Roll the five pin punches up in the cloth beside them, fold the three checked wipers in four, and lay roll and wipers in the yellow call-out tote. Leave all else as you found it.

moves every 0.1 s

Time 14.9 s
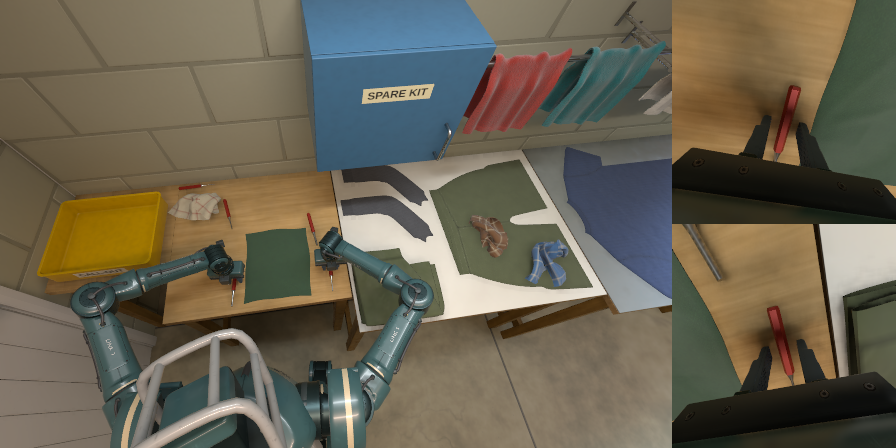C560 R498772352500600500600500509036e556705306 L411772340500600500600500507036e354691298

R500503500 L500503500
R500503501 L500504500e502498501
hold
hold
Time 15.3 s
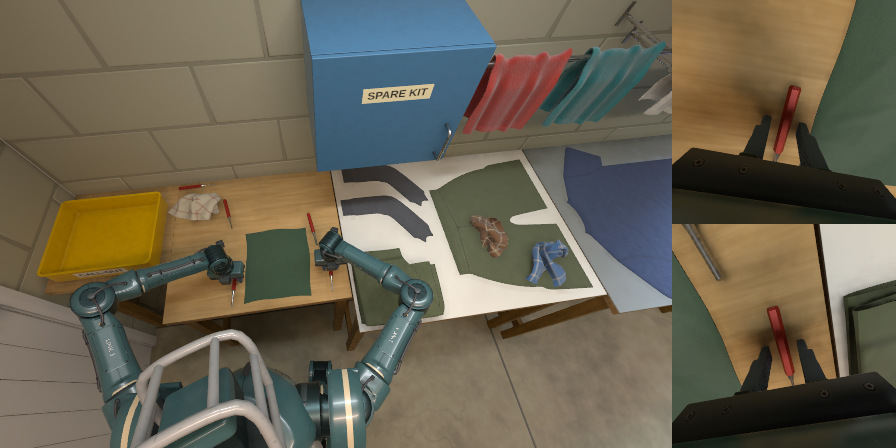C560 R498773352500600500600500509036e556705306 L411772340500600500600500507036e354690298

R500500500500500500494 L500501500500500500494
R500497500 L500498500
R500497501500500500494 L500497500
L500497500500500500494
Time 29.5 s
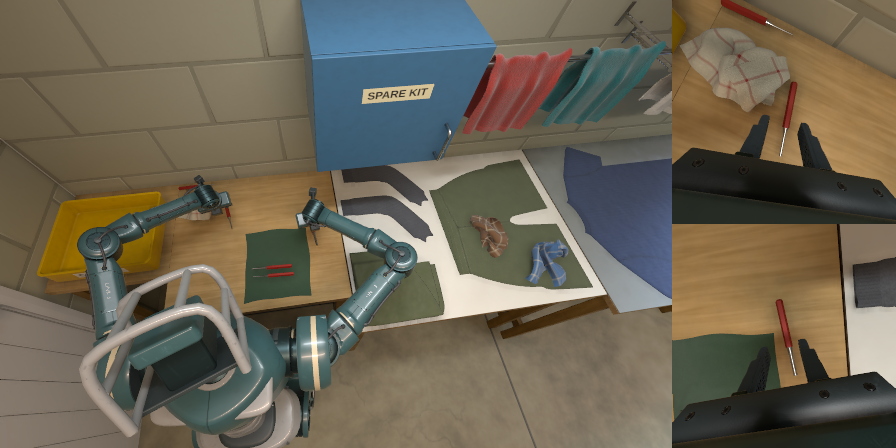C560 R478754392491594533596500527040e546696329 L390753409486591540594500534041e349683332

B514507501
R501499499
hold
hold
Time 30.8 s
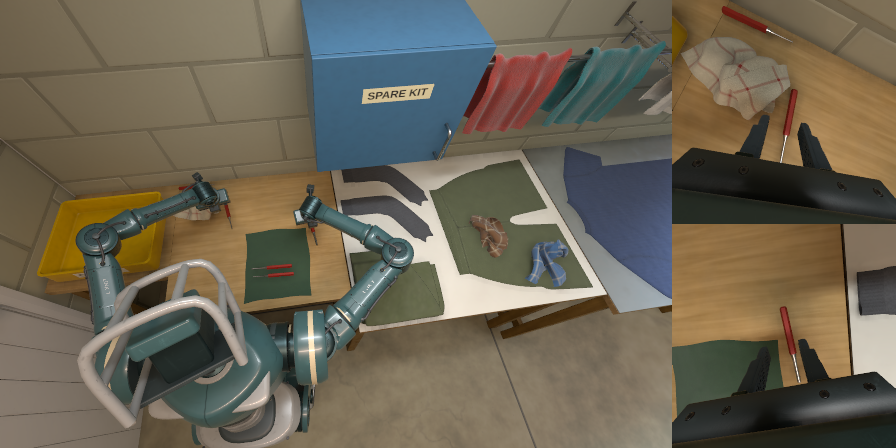C560 R477754394491594533596500527040e544696333 L389752410486590540594500534041e347683335

R502524506 L504527509500499500500
R502530508499500500493 L505534511499499500494
R502527507500500500494 L505530511
R501520505 L503522507
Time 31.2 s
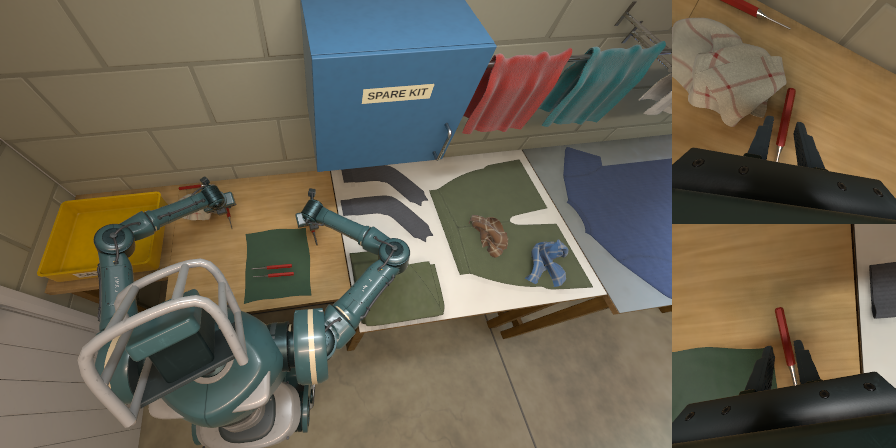C560 R478765397491594533596500527028e543700334 L391765415485591539593500535030e352691339

R501514502 L501514504
R500510502 L500510502
R500509502 L500509501e503502501
R500506501 L500506501
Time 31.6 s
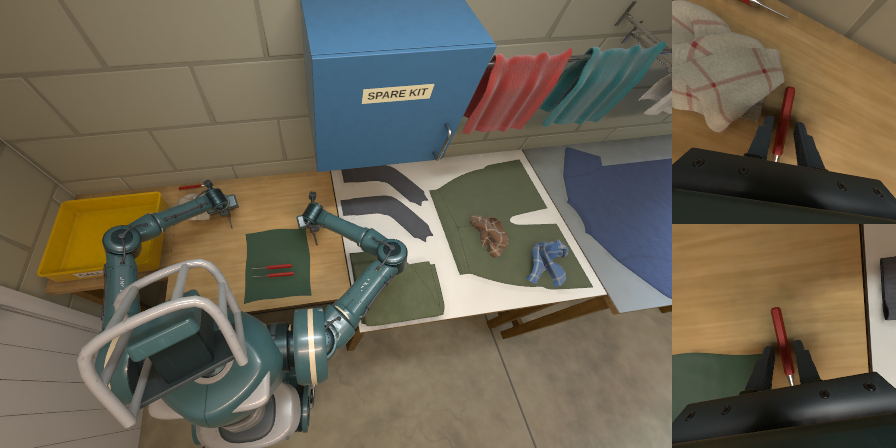C560 R478770398491594533596500527028e542703335 L391770416485591539594500535030e354694339

hold
hold
R500500500500500500493 L500500499500500500493
hold
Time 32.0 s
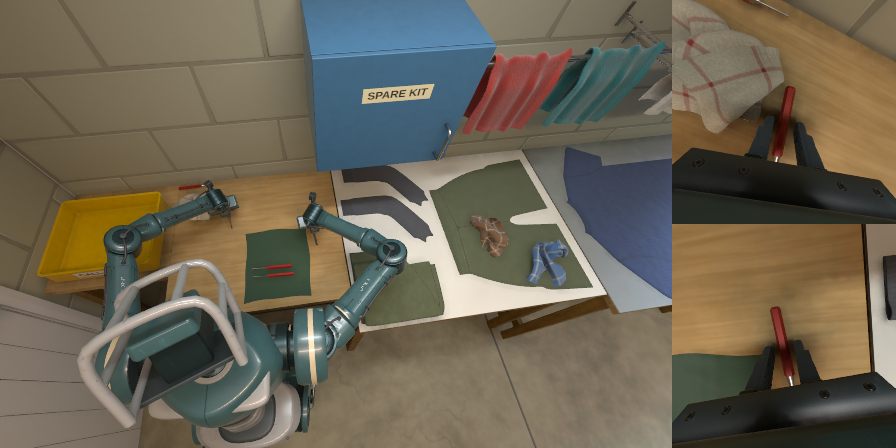C560 R479771398491594533596500527028e542703335 L391771416485591539594500535024e354694340

L500500500500500500493
R499500500500500500493
L500500500500500500493
R500500500500500500494
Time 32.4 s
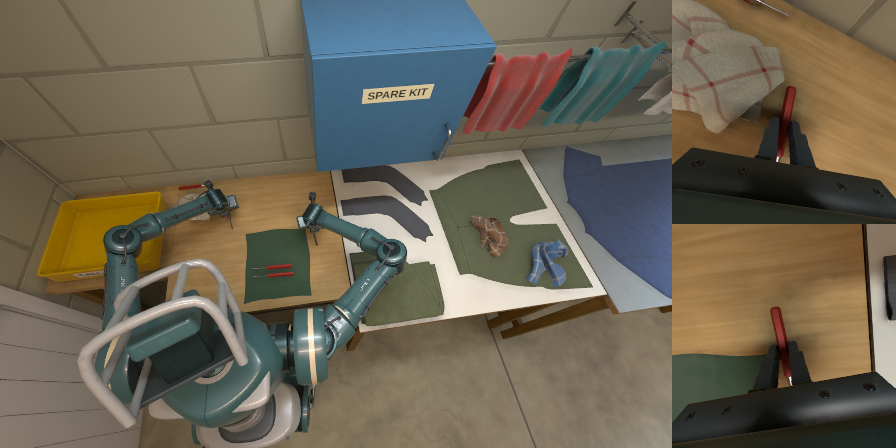C560 R478771398491594533596500527015e542703335 L391771416485591539594500535015e354694339

hold
L500500500500500500495
L500500500500500500495
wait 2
R500489498 L501490499
R501479497 L502480497
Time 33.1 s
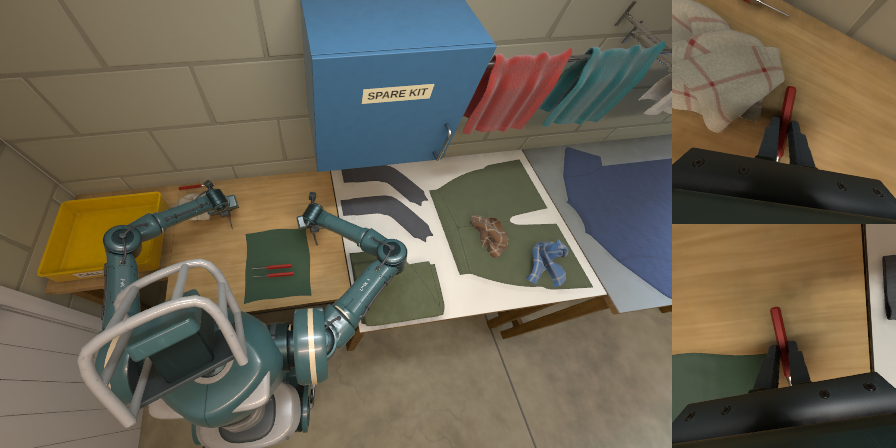C560 R478770397491594533596500527014e542702335 L391770416485591539594500535014e354694339

R500475497 L503474496
R500477495500501500500 L502476496
R496485491500508500500 L501485492500504500500
R492495487500515500500 L500494488500508500500
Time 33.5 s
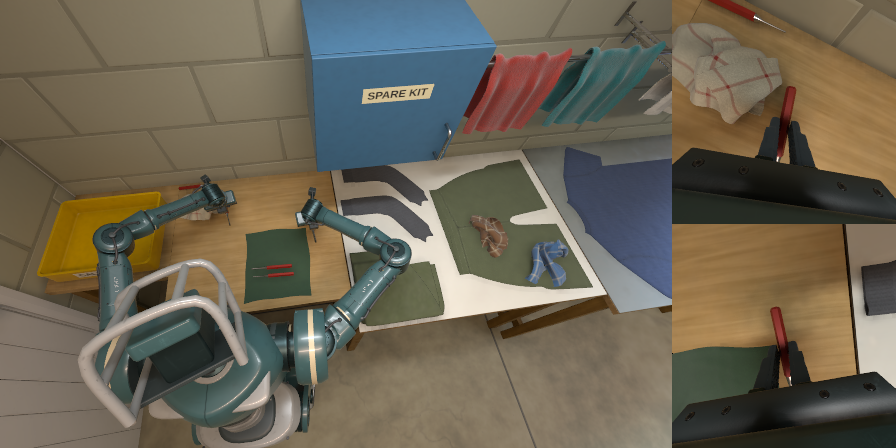C560 R478760395493594534598500521014e543699334 L392760413486591540594500533014e351688338

R490500485500517500500e492495506 L500499486500509500500e486492493
R490500484500517500500 L500499485500510500500
R490499484500517500500 L500499485500510500500
R490500484499517500500 L499499486500509500500
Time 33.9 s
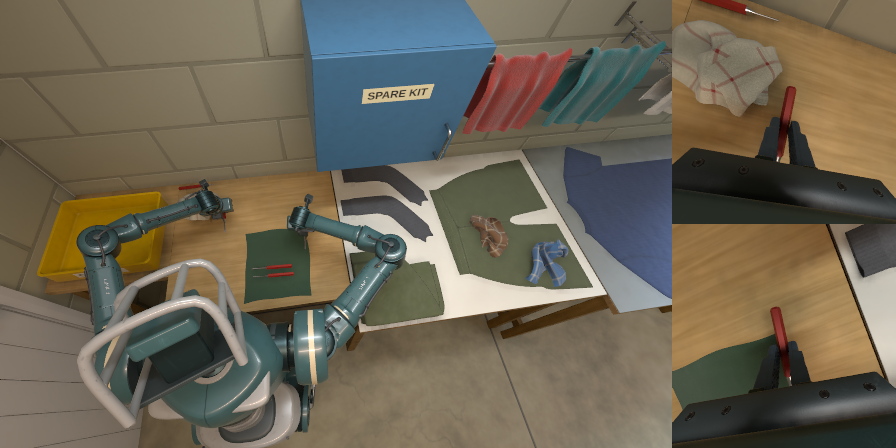C560 R474760388502594535600500496014e540697337 L392760407492591542598500519014e344686334

R490500484499518501500 L500499485500509500500
R491500484500518501500 L500499485500509500500
R491500484500517500500 L499499485500510500500
R490500483500517500500 L500498485499510500500
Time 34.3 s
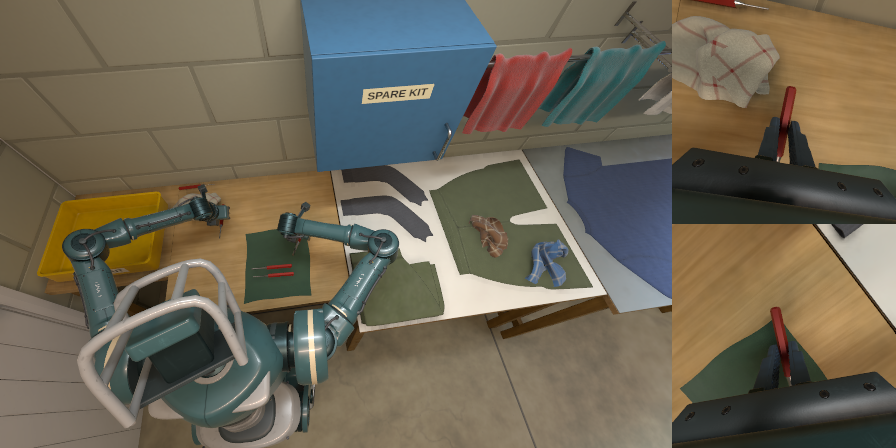C560 R469760381510594533595500469014e534697340 L392759400498590543600500504014e338685331

R490500483500518500500 L500498485499509500500
R490500483500518500500 L500499485500509500500e489496491
R490500484499517500500 L500499485500510500500e489496491
R490499484500517500500 L500499485500510500500e489497491
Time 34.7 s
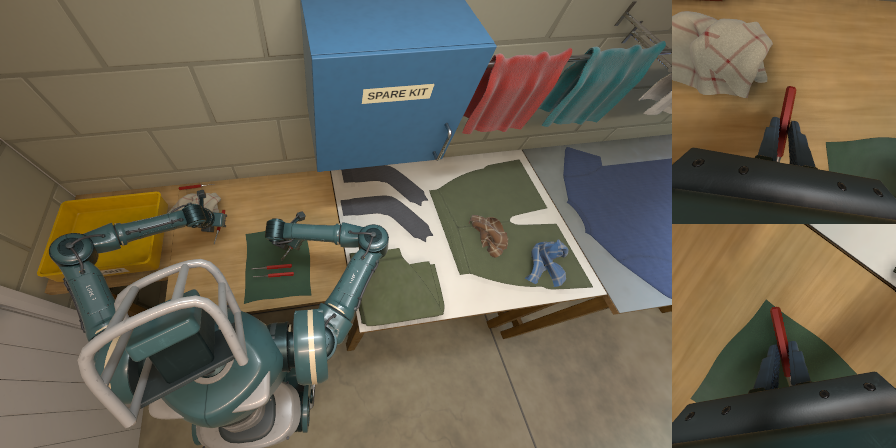C560 R465760374519594528584500445014e528698345 L392759394504591542599500490014e333684327

R490499483500517500500 L500498485500509500500
R490500483500517500500 L500499485500509500500
R490500483500518501500 L500499485500510500500
R489500483500518501500e484499506 L499499485499510500500
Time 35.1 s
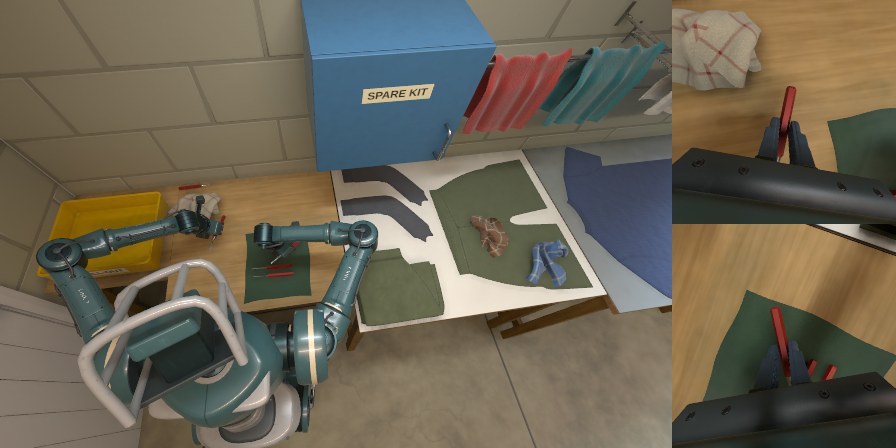C560 R460760367526594523566500425014e521699348 L392758387510591541597500475014e328683323

R489500482499517500500e483498506 L500498485499509500500e488501490
R490500483499517500500e482495506 L500498485500509499500e490497491
R490500483500517500500e483490505 L500499485500510499500
R489501482500518500500e484494504 L499500484500510500500
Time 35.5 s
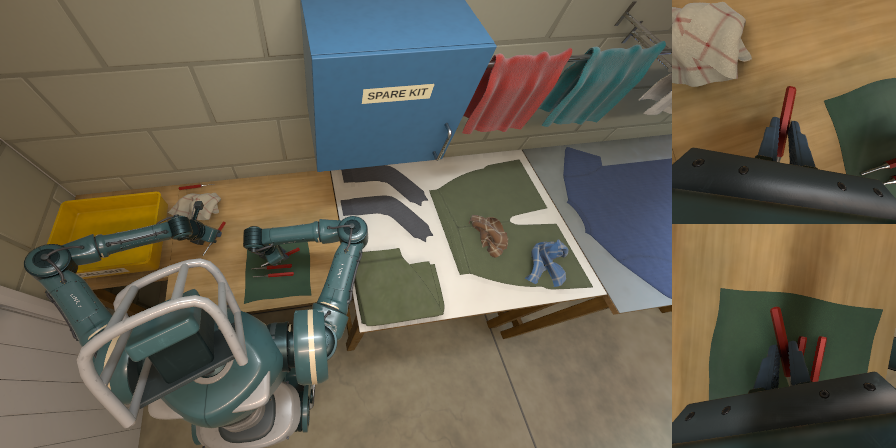C560 R456760359531594515544500410014e513696351 L391758380517591539592500462014e323683319

R489499483500518500500e485499504 L500499485500509500500
R489499483500517500500e485497504 L500498486500509500500
R489500482500517500500e485491503 L500499491
R490502483499516500500e488495502
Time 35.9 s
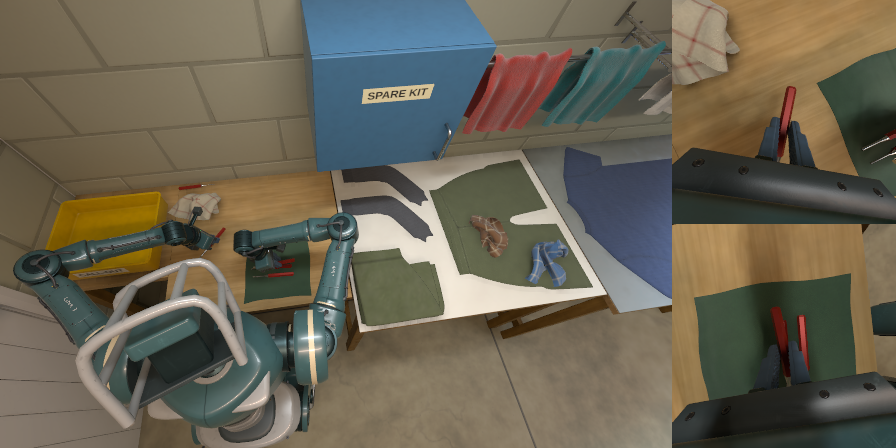C560 R451760351534594506518500402014e506694352 L391757375521590537587500451014e320683315

R494507491499510501500e493501501 L500500500
R498511497
R500509500
R500503500501500500500
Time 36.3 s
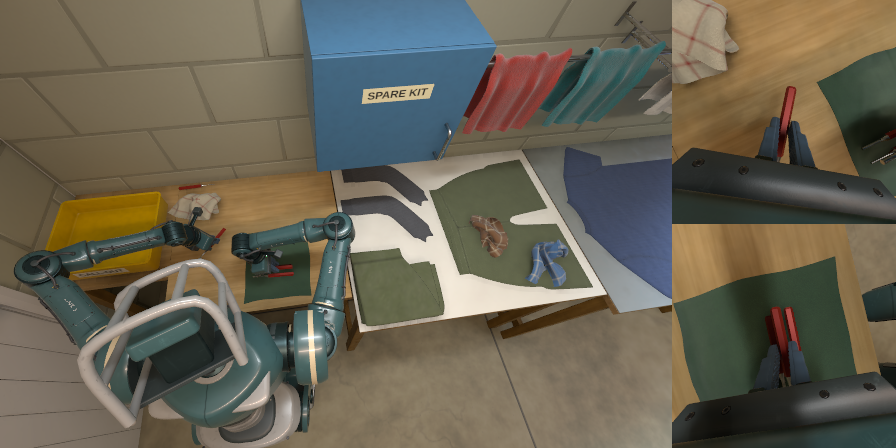C560 R449764349534594503510500400014e504696353 L391757375521591537587500451014e320684315

hold
hold
R500504500
R499507500
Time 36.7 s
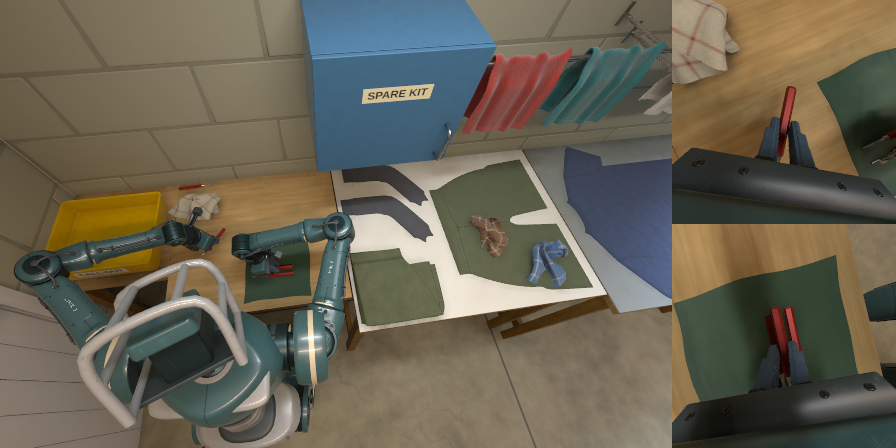C560 R449764349534594503509500400014e504696353 L391757375521591537587500451014e320683315

R499509501
R499508501500500500510
R500505500500500500506
hold
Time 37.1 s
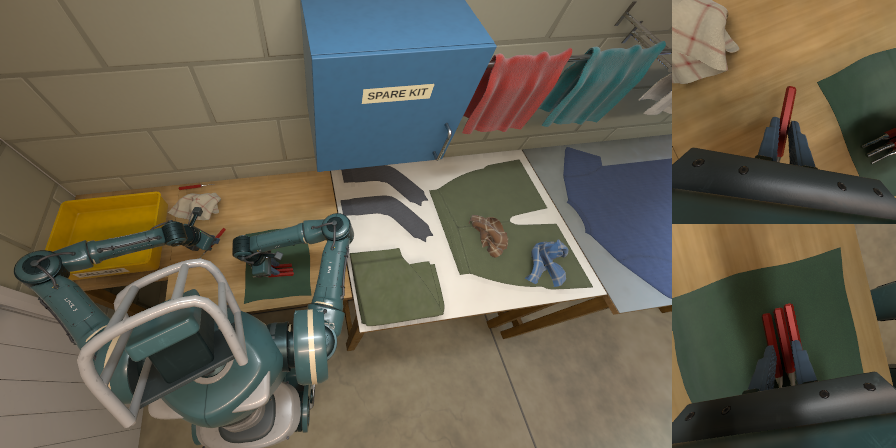C560 R449768349534594503509500400020e503698353 L391757375521591537587500451014e320683315

hold
hold
hold
R500491500500500500503
R500483500500500500504
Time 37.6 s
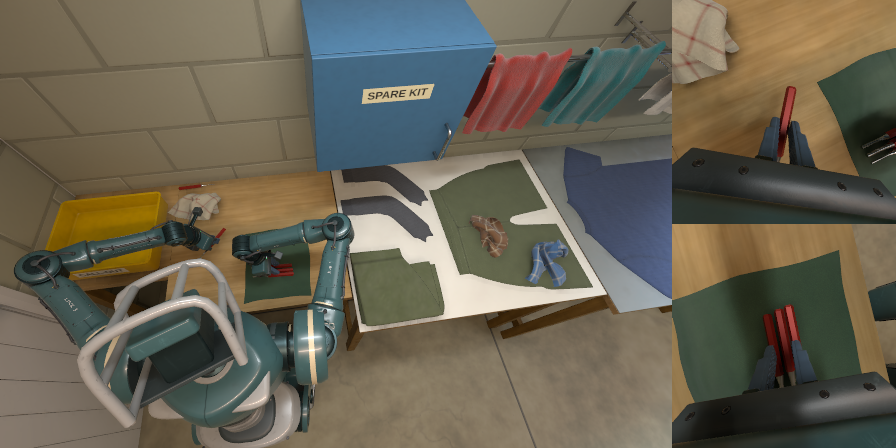C560 R449765349534594503509500400024e503697353 L391757375521591537587500451014e320684315

R500480500
R503481500499499500503
R514486502499496502500
R526491504498493505503 L502500499500502500500
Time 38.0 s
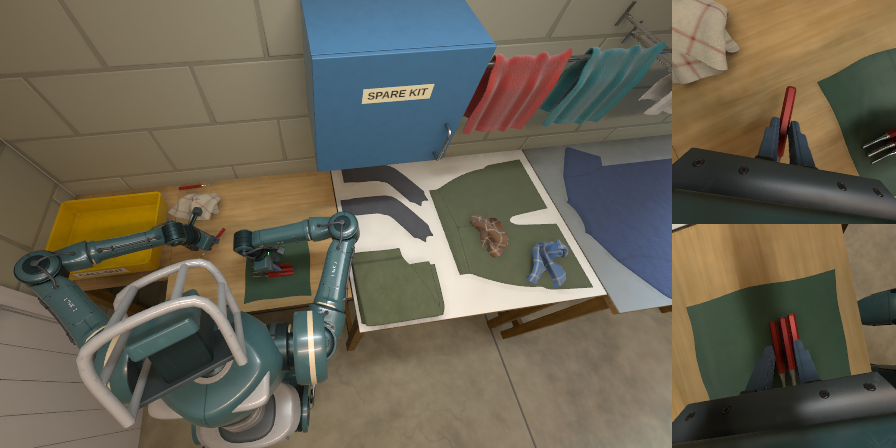C560 R453758349531595504514499401030e508693352 L391758375521591537587500451014e320684315

R532494504498491506500 L515500494500507500500
R533494505498490506503 L527500490500512500500
R533494505498490506500 L532501487500515500500
R533494504498490506503 L534501487500516500500
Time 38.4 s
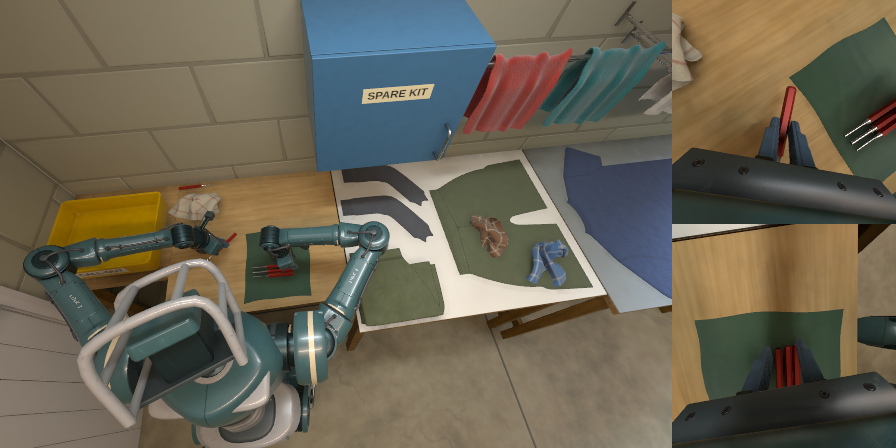C560 R468756351521598504528498404036e528693344 L403758370528591532576500435014e323684319

R532494504497490505500 L533501487500516500500e516497514
R532494504497491505503 L532501487500516500500
R532494504498491506500 L533500487500516500500
R533493504498490506503 L533500487500515500500
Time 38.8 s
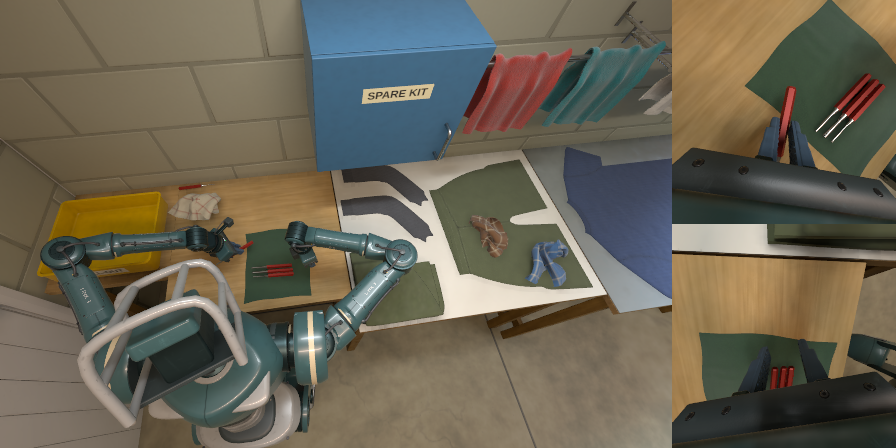C560 R482753353511599503542498409042e546694331 L418758364534591525558500419014e331683325

R533494504498490505500 L532501487500515500500
R532494504498491505503 L532501487500516500500
R532493504497491506500 L532501487499516500500e522501514
R531494503497491505500 L532501487499516499500e523501513
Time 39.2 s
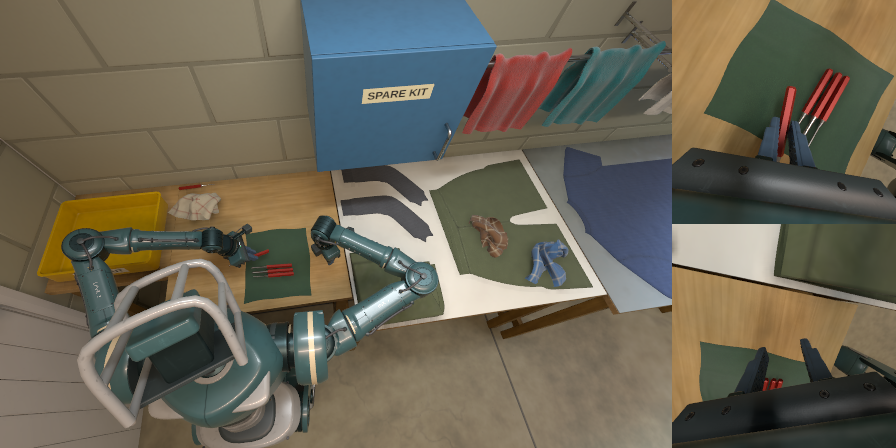C560 R496750354502600501555500416045e558697315 L432759358539591515537500407014e340684331

R519497502499494503500 L532500487500515499500
R506499501 L532500487500515500500
L532501487500516500500
R500500500 L530502488500515500500
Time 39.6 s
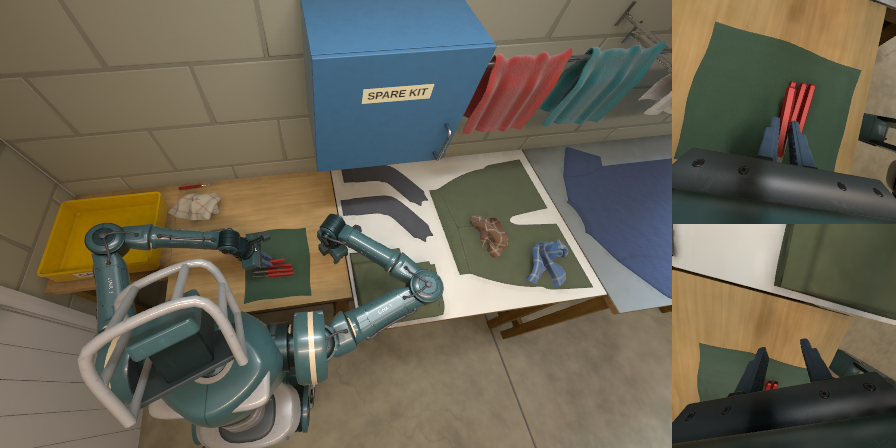C560 R499749355500600500558500418045e560698311 L446759352542591506514500401014e350686337

L519506492500509499500
L506510497
L499507500
hold
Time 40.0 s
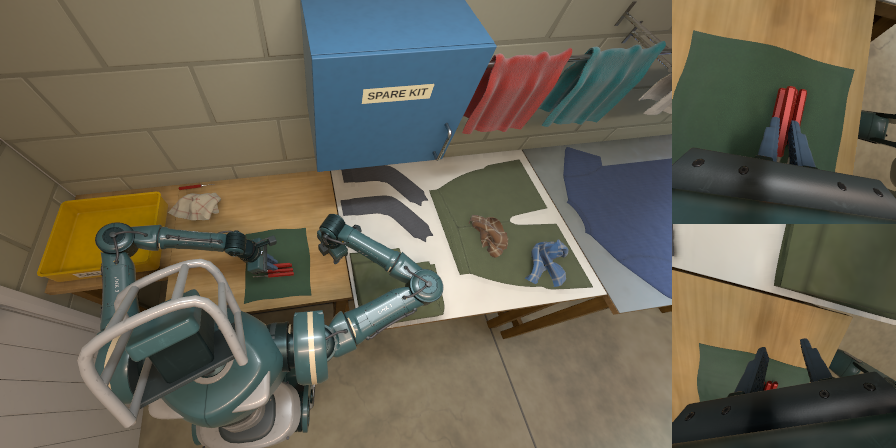C560 R499749355500600500558500418045e560698311 L449762351543590504510499400014e354689339

L500500500
hold
L500501500
L500505501
L500509501
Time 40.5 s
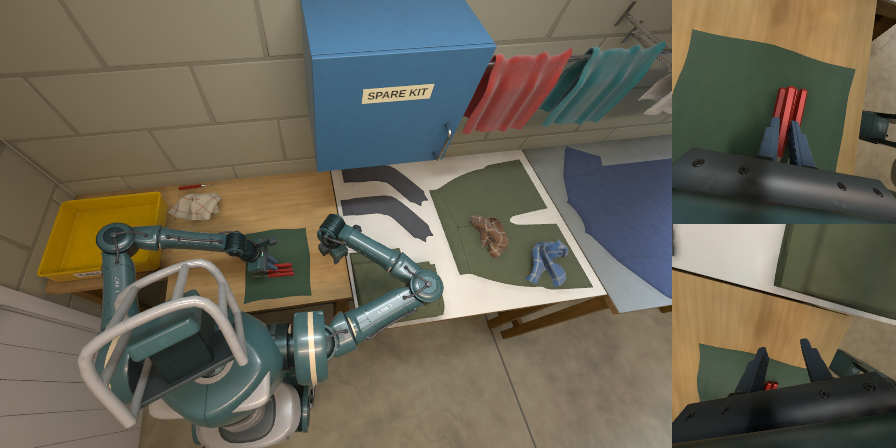C560 R499749355500600500558500418045e560698311 L449763351543590504510500400014e354690339

L500511501e502502501
L500511501500500500510
L500507501500500501506
L500502500
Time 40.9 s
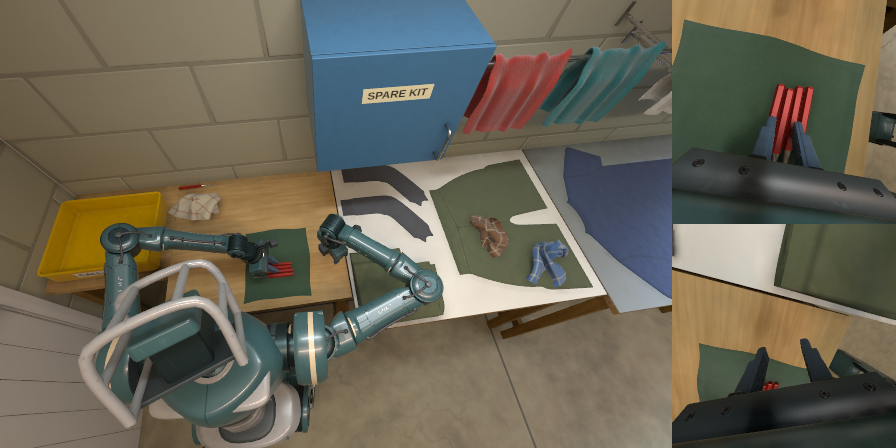C560 R499749355500600500558500418045e560698311 L449767351542591504510499400024e356691339

hold
hold
hold
L498490500
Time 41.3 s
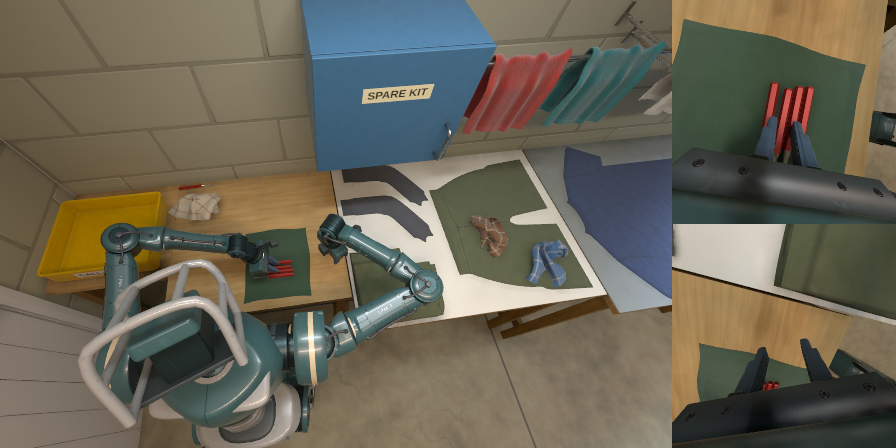C560 R499749355500600500558500418045e560698311 L449767351542591504510499400020e356691339

L497480500500500500504
L496477499
L495479499500499500500
L487485502500492500500
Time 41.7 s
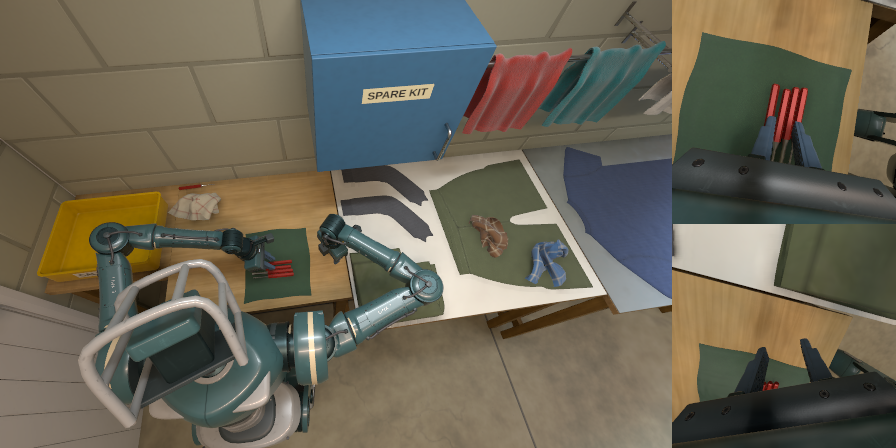C560 R499749355500600500558500418045e560698311 L447758351542591504510500401024e352687338

L478492505499485501500
L473496506498482502500e483487490
L473496505498482502500e483486489
L473495505498481501500e483488488
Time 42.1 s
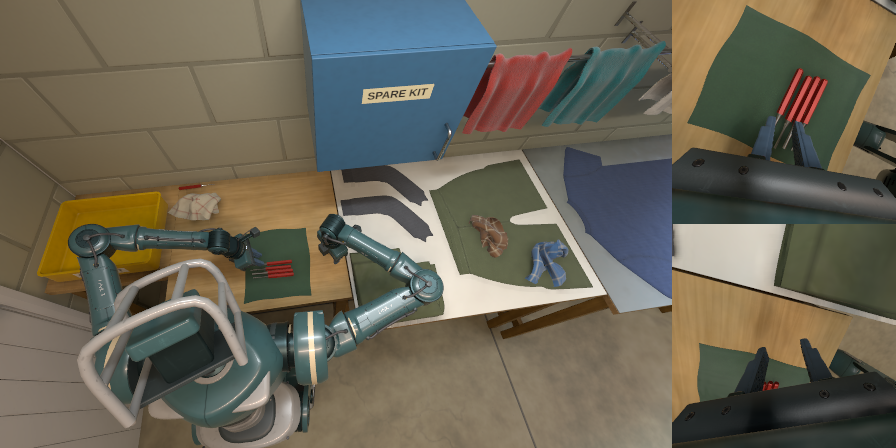C560 R499749355500600500558500418045e560697311 L435755354538592513538498407024e345681333

L473496505498481501500
L473496505499481502500
L472496505498482502500
L473496505498482502500
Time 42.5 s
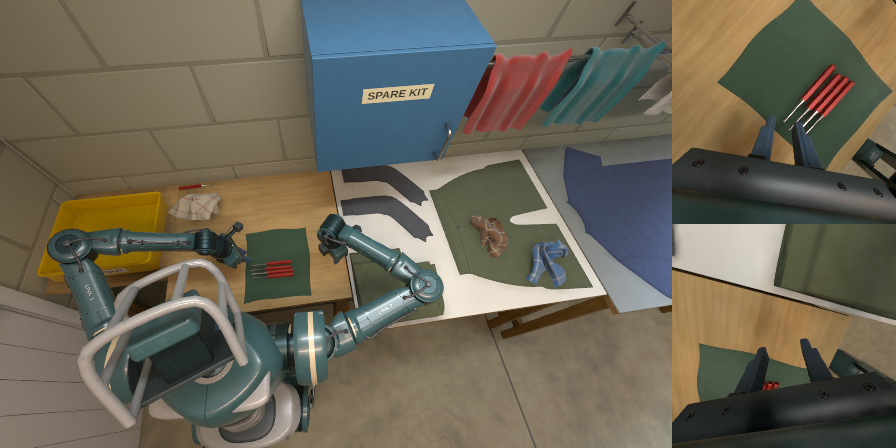C560 R499749355500600500558500418045e560698311 L424754356532593520560496420024e337678328

L472496505498481502500
L472496504498481502500
L473495504499482502500e488492487
L473495505499482502500e490492488
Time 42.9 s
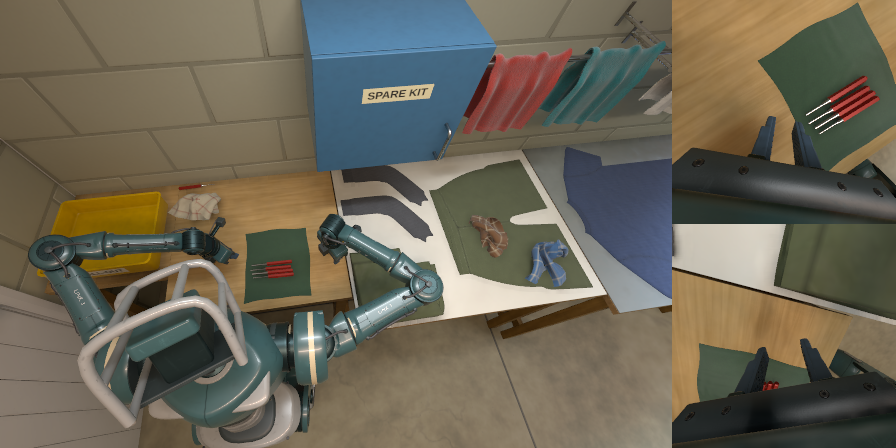C560 R499749355500600500558500418045e560698311 L412752358523594525580496440024e331675323

L472495505498481502500e489494488
L472496504498481501500e489496488
L473496504498482501500
L472495504498482502500
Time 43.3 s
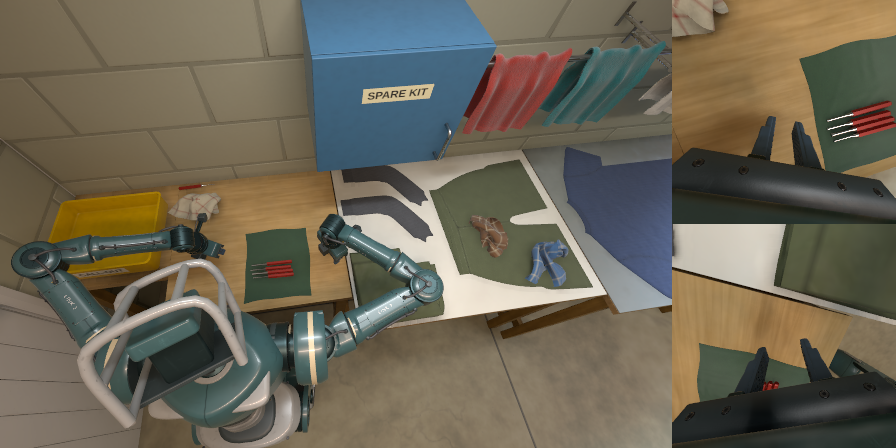C560 R499749355500600500558500418045e560697311 L398749361513595527595497468024e326674317

L472495504498481502500
L472496503498481502500
L472496503498481502500
L473496504499482502500
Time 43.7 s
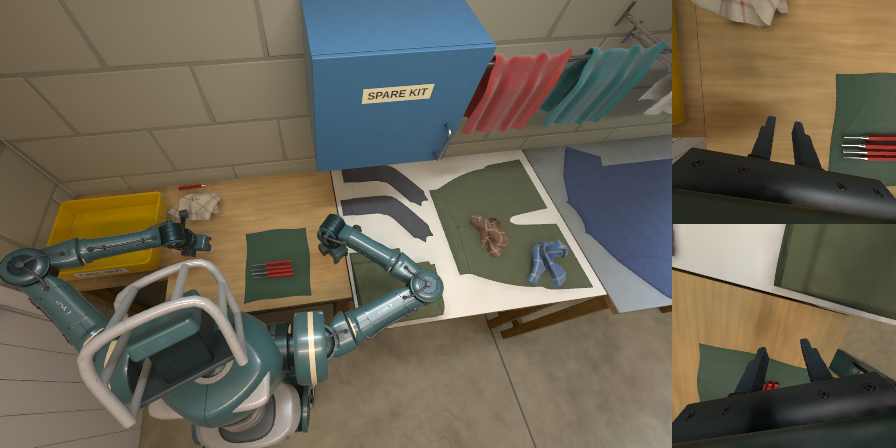C560 R499749355500600500558500418045e560697311 L387748362503596527600498493024e322673313

L475496504499483502500e495496491
L484497502499490501500e498496494
hold
hold
L501500500500500500500
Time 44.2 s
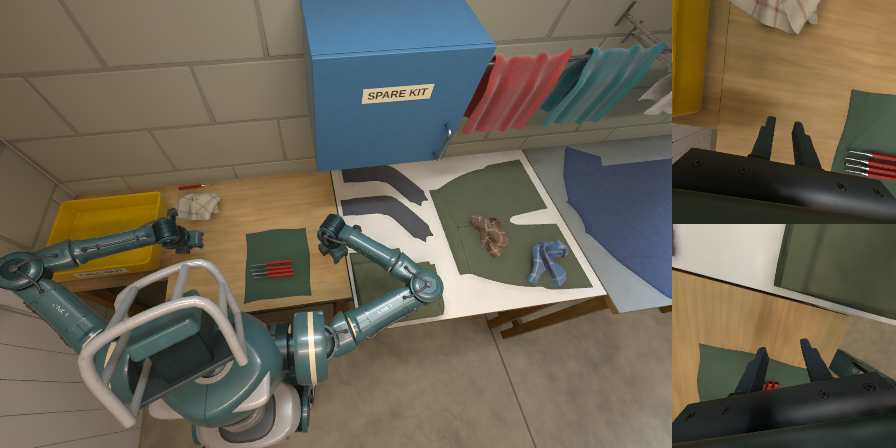C560 R499749355500600500558500418045e560698311 L380747363498597526600500509024e320672310

B499500499
B499500489
B500500472
B501500455
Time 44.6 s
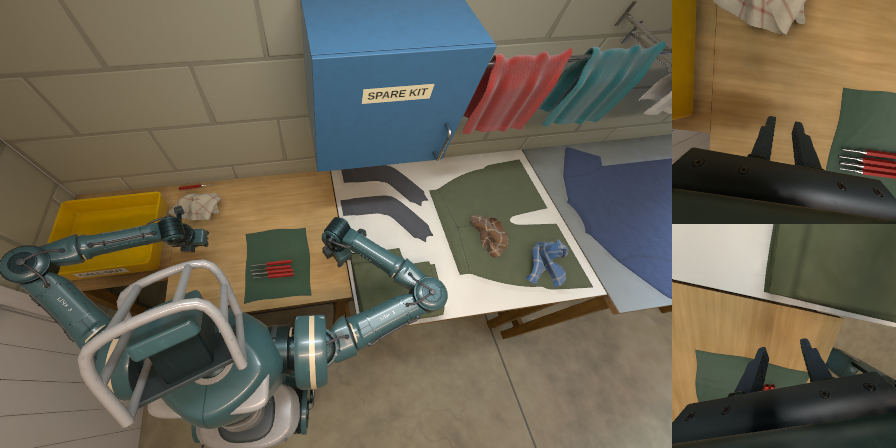C560 R503749352500600500555500416045e562698306 L384747365499597526600500505024e322672314

B500500447
B500500449
B500500460
B500500478
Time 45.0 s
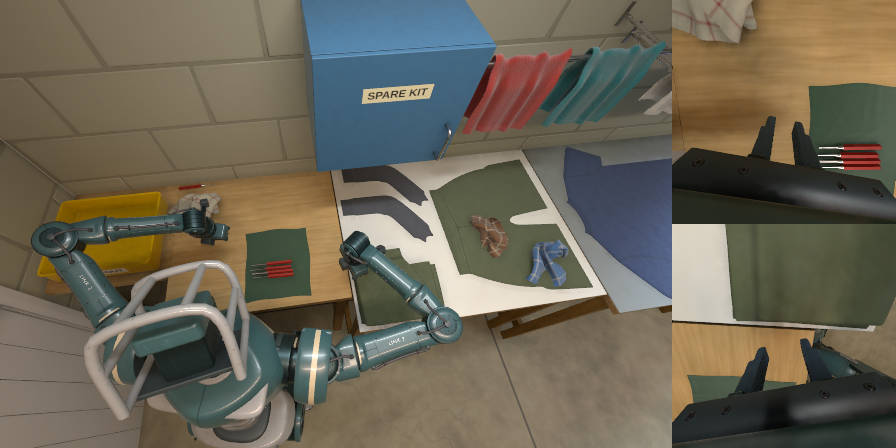C560 R517749340500600500541500409045e568698286 L402747372503597526599500490024e332672330

hold
L499500500
hold
hold
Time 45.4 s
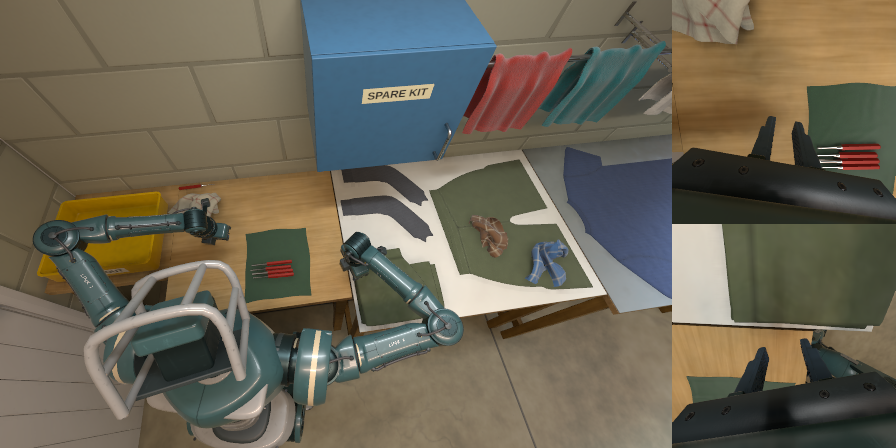C560 R517749340500600500541500409045e568698285 L402747372503597526599500490024e333672331

hold
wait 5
L492501509501493497500
L484502518502486495500
L481502521502483494500
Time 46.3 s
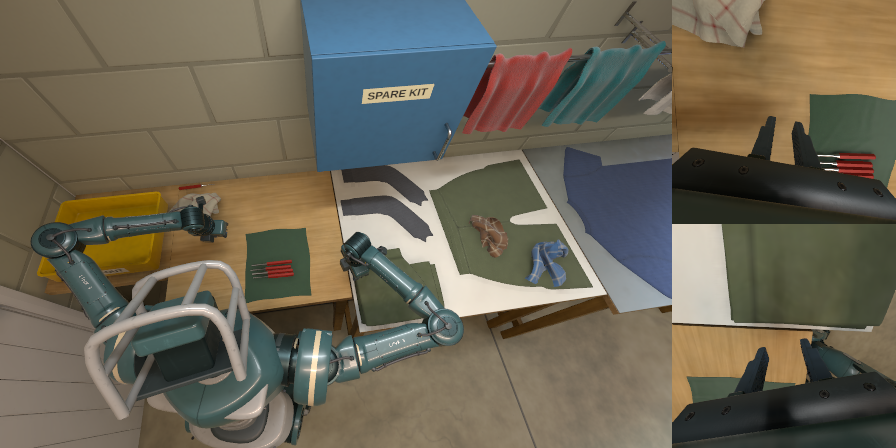C560 R517749340500600500541500409045e568698285 L398747376504596527600496500024e330674330

L482502521502483494500
L482502520503483494500
L482502520503483494500
L481502521503483494500
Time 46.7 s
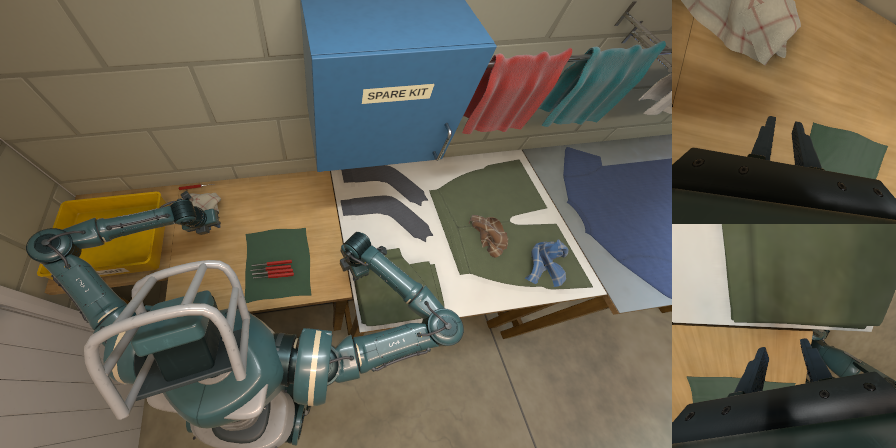C560 R517749340500600500541500409045e568698285 L390748385505595532596486525024e326678327

L481502521502483494500
L481502521502483494500
L481501521503483494500e494511498
L482501521503483494500
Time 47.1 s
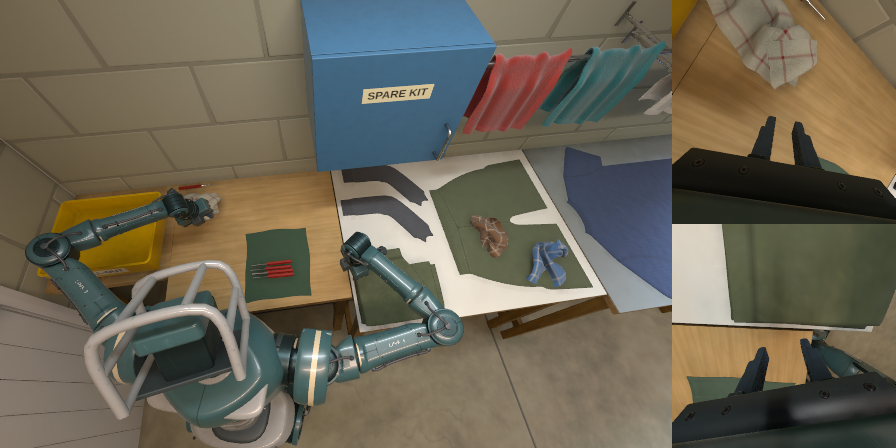C560 R517749340500600500541500409045e568697285 L382749394505593536584476548024e323682326

L481502521502483494500
L481502521503483494500
L482502520503484494500
L481502521503483494500
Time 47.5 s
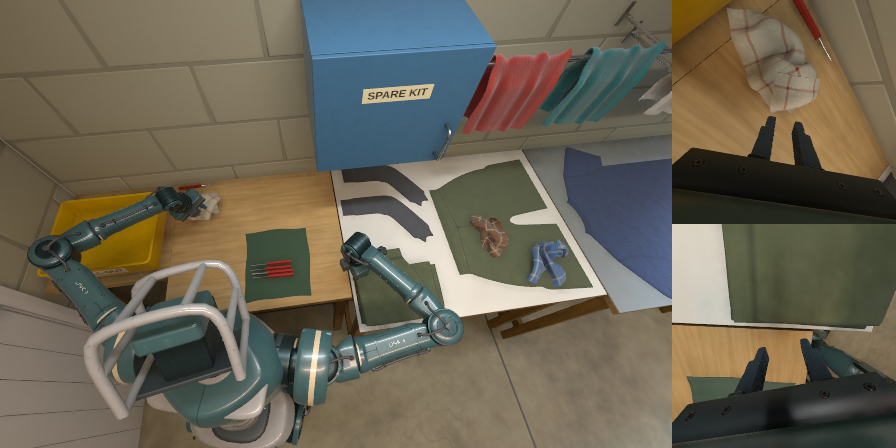C560 R517749340500600500541500409045e568697285 L374749403504591541567467567024e322685326

L481501521502483494500
L481501521502483494500
L481502520503483494500
L481502521503483494500
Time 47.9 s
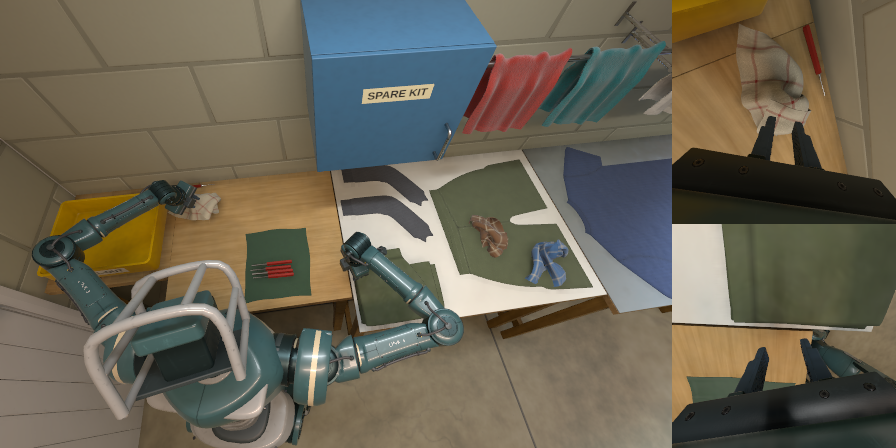C560 R517749340500600500541500409045e568697285 L365750413502590544544459580024e322687327

L481502521502484494500e505500505
L481502521502484494500
L480501521503483494500
L480502520503483494500
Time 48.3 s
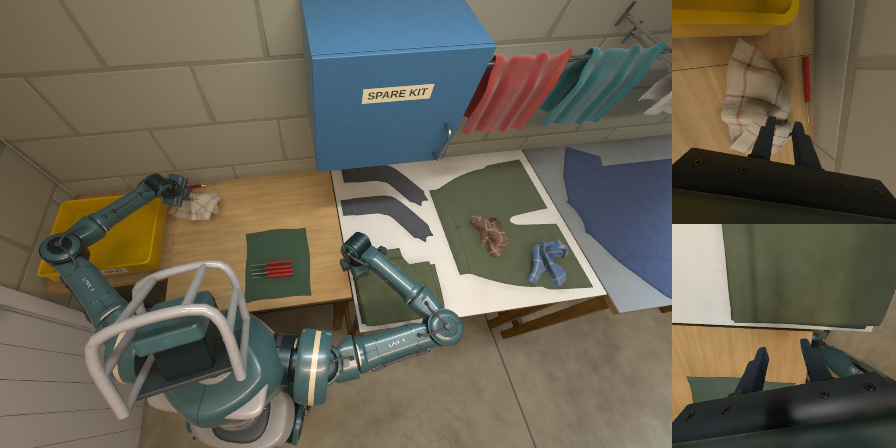C560 R517749340500600500541500409045e568698285 L357751422498588547518454587024e325688330

L481502520503483495500
L481501520502483495500
L482501519502484494500
L489501512502490496500
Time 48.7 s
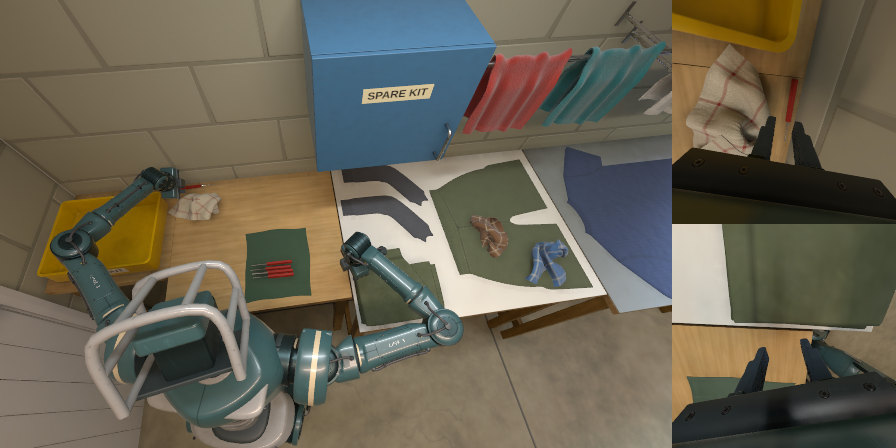C560 R517749340500600500541500409045e568698285 L349752431494587549491451587024e328690334

hold
L500499500
hold
hold
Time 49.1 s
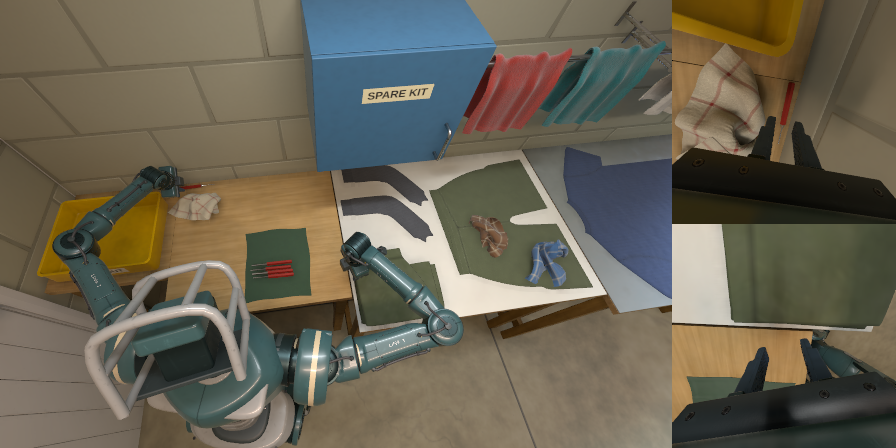C560 R517749340500600500541500409045e568698285 L348752432494587550488450586024e328690334

hold
L500508506
L500515512500499500500
L501519514500498500500
